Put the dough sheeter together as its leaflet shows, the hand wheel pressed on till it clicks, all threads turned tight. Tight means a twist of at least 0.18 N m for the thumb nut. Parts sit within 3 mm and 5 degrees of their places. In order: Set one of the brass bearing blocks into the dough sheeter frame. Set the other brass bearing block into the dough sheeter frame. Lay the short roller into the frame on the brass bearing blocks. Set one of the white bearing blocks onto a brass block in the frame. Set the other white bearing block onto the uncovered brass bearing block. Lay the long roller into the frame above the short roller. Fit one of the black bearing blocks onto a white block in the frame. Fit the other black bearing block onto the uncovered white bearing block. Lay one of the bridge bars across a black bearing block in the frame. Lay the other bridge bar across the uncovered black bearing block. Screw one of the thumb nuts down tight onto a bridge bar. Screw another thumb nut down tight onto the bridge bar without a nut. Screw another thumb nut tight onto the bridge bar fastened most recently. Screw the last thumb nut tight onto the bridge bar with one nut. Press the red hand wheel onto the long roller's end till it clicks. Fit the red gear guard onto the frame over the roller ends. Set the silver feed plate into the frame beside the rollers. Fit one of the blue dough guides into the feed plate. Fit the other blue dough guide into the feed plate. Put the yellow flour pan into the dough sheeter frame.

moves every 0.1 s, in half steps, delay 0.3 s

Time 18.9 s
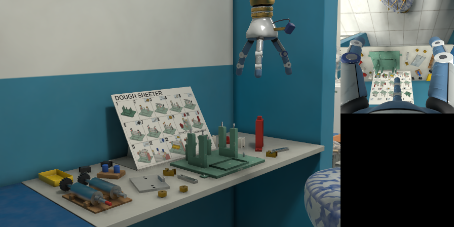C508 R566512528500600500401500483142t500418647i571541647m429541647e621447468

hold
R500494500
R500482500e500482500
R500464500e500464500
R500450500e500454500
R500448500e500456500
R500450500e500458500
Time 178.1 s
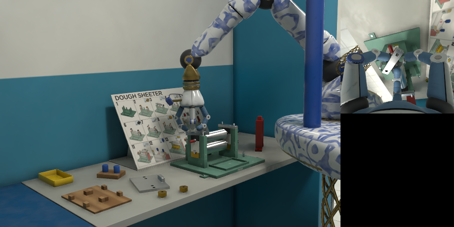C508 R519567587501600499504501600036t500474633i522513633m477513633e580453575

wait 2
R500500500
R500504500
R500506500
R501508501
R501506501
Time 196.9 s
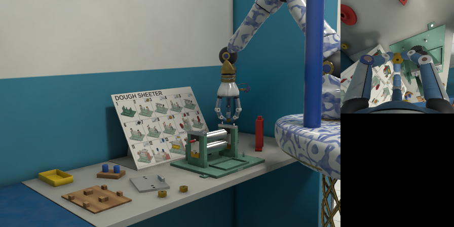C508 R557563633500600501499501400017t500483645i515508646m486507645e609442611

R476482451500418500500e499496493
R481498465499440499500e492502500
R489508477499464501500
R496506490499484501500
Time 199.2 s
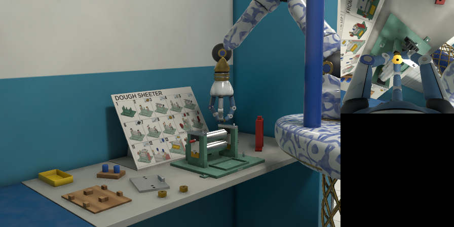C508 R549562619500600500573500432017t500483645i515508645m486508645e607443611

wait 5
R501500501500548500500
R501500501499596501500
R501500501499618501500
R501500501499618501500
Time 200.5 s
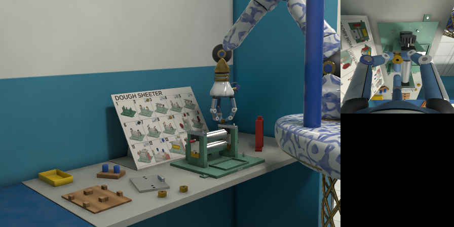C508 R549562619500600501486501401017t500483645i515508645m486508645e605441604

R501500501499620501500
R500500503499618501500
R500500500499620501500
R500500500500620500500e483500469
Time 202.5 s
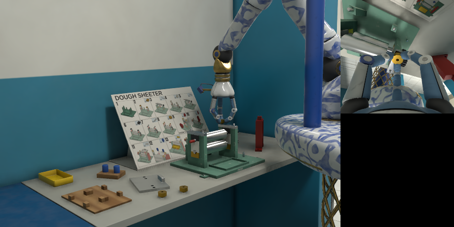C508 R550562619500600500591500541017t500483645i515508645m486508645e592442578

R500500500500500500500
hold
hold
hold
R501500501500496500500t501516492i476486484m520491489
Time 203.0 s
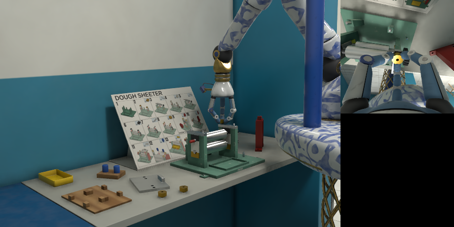C508 R550562619499600500594501535017t500483645i516508645m486508645e592442578

R501500501500494500500t500503499i495497498m504498499
R500500503501494499500t500499500i501500500m500501500
R500500503501488499500t500499500i501500500m499501500
R501500501500450500500t500499499i502501500
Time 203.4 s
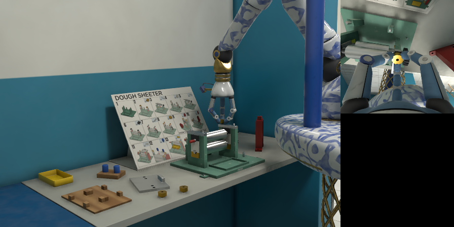C508 R550562619499600500593501537019t500482645i516508645m486508645e593442578

R503498503499410499500t500498499m499501499
R500498503500390500500t500497500i503501500m499502499
R499498501501386499500t500497500
R500498500501384499500
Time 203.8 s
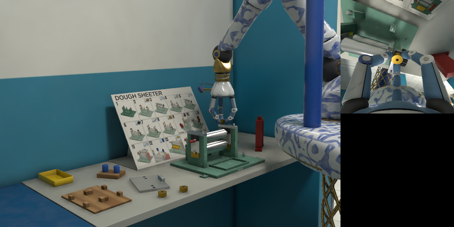C508 R550562619500600500575500566024t500479645i518510646m483509646e594442581

R500498500500384500500i501501500m497502500
R499500501500386500500t500499501i502502500m497502501
R500500503500386500500t500499501m497502501
R499500501501386499500t500498501i502502501m497502501
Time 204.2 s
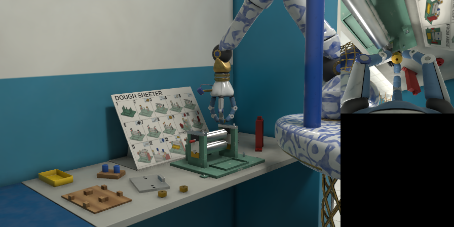C508 R550562619500600500493499600029t500476645i520511646m481511645e597440587

R499498501501386499500m498501501
R500500500500386500500e507500518
R500500500500386500500
R499500499501386499500
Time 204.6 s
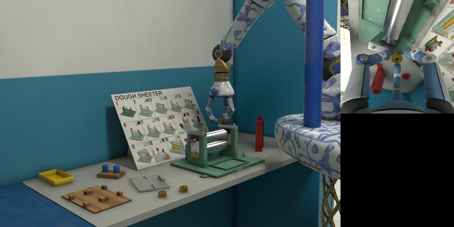C508 R550562620500600501429499570034t500475646i522513646m478513646e599440592

R499498499501386499500
R500500500500384500500
R500500500500384500500
R501500499501386499500
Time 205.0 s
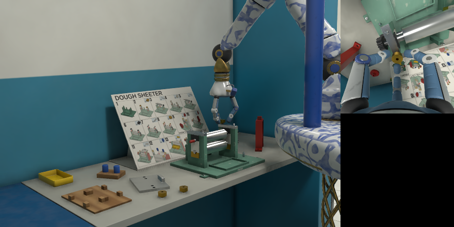C508 R549561619500600501401500485035t500474646i523513647m478513647e601440596

R500500497501386499500
R500500497501384499500
R500498500500386500500
R501498499500386500500
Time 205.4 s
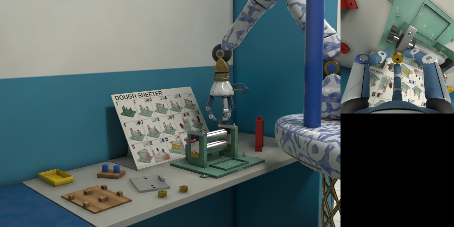C508 R549562619500600501444500417035t500474646i523513647m478513647e603440601

R501500499500386500500e510504521
R501500499501386499500
R501500499501386499500
R501500499500386500500
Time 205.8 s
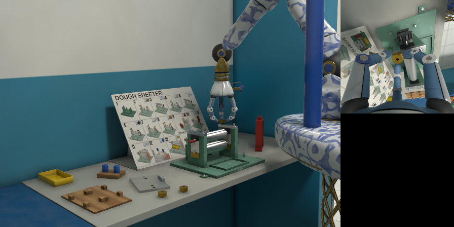C508 R549562619500600500513500401035t500474646i523513647m478513647e606441606

R500500500500392500500
R500500500500430500500
hold
R501500499500496500500
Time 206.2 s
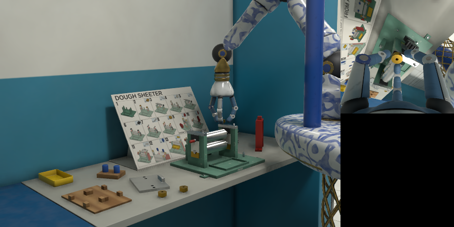C508 R550562619500600500580500440035t500474646i523513647m478513647e608443612

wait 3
R501498501500502500500t500504500i495497500m504498500
R501498501500504500500
R500500500500506500500t500504500i495497500m504498500
R500500500500514500500t500504500i496498500m504497500
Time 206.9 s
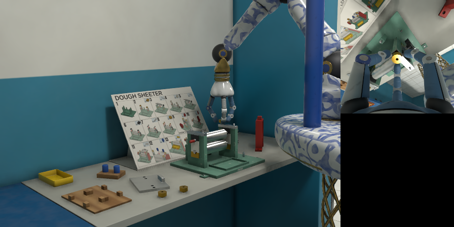C508 R550562619500600500587500450034t500475646i522513647m478512647e609443613

R500500500500552500500t500503499i495497498m505497498
R500500500499594501500t500513494i483490490m516490491
R499500499499618501500t500521489i473485482m525486483
R497498500500622500500t500523487i471485479m527484480
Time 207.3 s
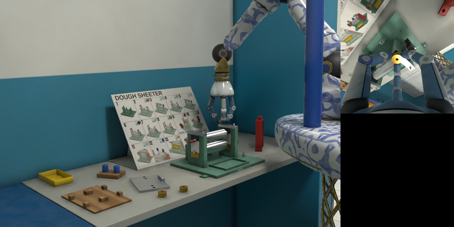C508 R550562619500600500582500443024t500479647i517510647m483510647e608443612

R499498501500624500500m525484482
R499498501500622500500t500521489i473486481m523483483
R500498503499622501500t500520489m522483483
R500498503499622501500e487494468
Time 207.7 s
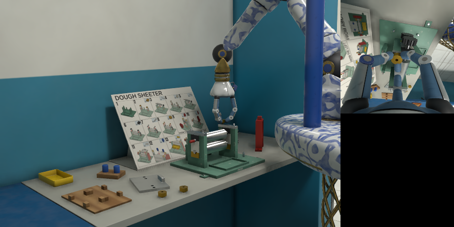C508 R550562619500600500513500401018t500482645i515508645m487510645e605441606

R500498503500622500500
R500498503500622500500t500519490i473486482m521482484
R501498504500622500500
R501498504499622501500
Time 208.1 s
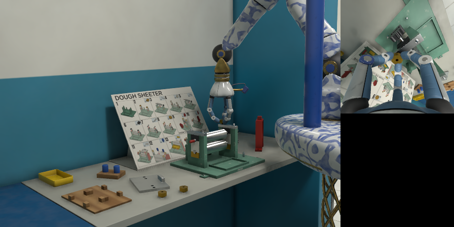C508 R549562619500600500432500427018t500482645i515508645m487510645e602440600

R501498504499624501500
R501498504499624501500
R503498503500624500500i474486483m520483485
R503498503500622500500
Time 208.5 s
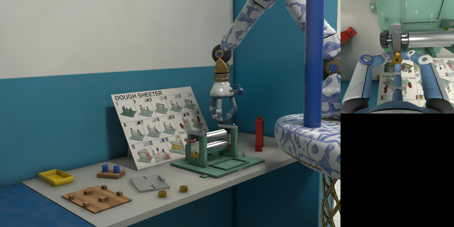C508 R549562619500600500400500505018t500482645i515508645m487509645e600440595

R503498503500622500500
R501498501499622501500t500519490i475487483m519483485
R503498500499624501500i476487484m519484486e487502468
R503498500500622500500t500518490m519484486
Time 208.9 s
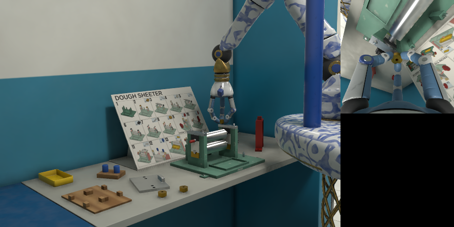C508 R549562619500600500440500580018t500482645i515508645m487509645e598440590

R503498500500622500500i477487485m518484486
R503498500500624500500
R503498497500622500500
R500498497500622500500t500520490m520485486
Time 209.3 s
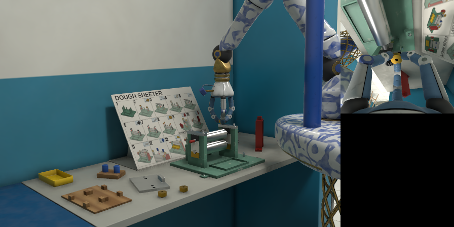C508 R550562619500600500524500597018t500481645i514509645m486508645e595441584

R500498497500622500500
R500498497500622500500t500520489i478486484m521484485
R500498497500624500500
R499498499499616501500
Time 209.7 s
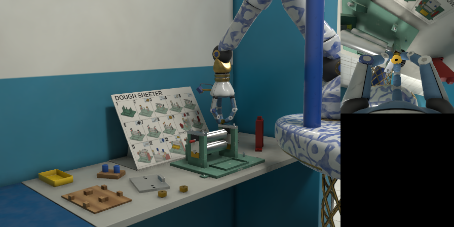C508 R550562619500600500590500544018t500481645i513509645m486508645e592443578

R499498499500574500500
R499498499500530500500
hold
hold
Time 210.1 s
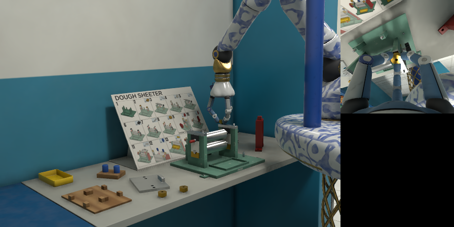C508 R550562619500600500593500463018t500481645i514509645m486508645e589445573

R497498500500496500500t500515492i483488489m516488489
R497498500500486500500t500505498i494496497m506495497
R500498500501446501500t500499500i501500500m499500500
R500498500503402500500t500499500i501500500m499500500
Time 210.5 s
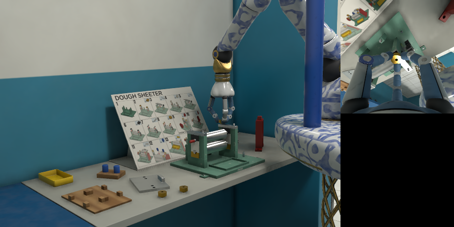C508 R550562619500600500590500457018t500481645i514509645m486508645e589445572

R500498500501378499500t500498500i501500500m499501500e516490527
R500500500501374499500t500498500i501500500m499501500
R501500501500378500500t500497500i502500499m497502500
R500500503500378500500t500498500
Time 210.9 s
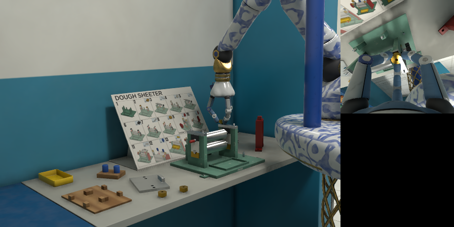C508 R550562619500600501600500502023t500479646i516511646m484509646e591443576

R500500503500378500500t500500499
R499498501501378499500t500501500
R501498501501378499500t500499500i503502500m498501500
R500500503500378500500t500498501i504502501m497502501
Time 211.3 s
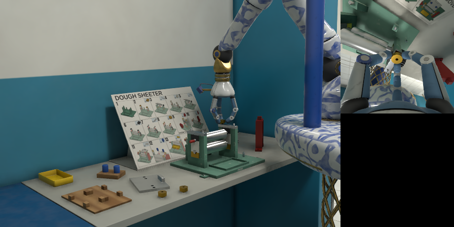C508 R550562619500600501562500579027t500477646i518511645m481510646e595441583

R499500501500378500500
R499498501501378499500t500498501
R500498500501378499500
R500500500500378500500e507500521
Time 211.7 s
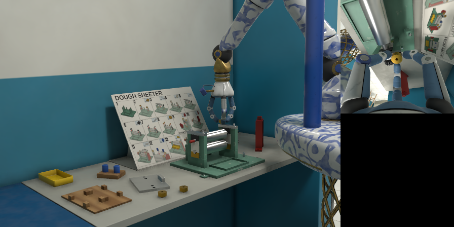C508 R550562620499600501468499595033t500476646i521512646m479512646e598440589

R500500500500378500500
R499500499501378499500
R499500499501378499500
R500500500501378499500
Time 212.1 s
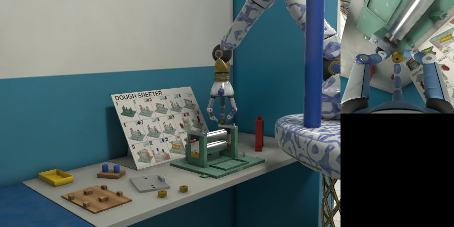C508 R550562620499600500411499546034t500475647i522513646m478512647e600440594

R500500500501378499500
R501500499501376499500
R500498497500378500500
R500498497500378500500
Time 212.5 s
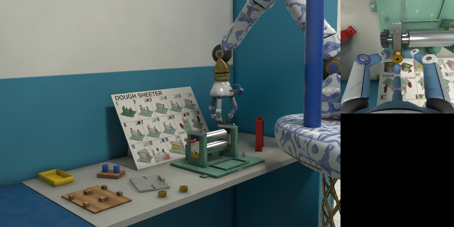C508 R549562619500600501408500461034t500474647i522513646m478512647e602440599

R501500499501378499500
R501500499501378499500e509504523
R501500499501378499500
R501500499500378500500
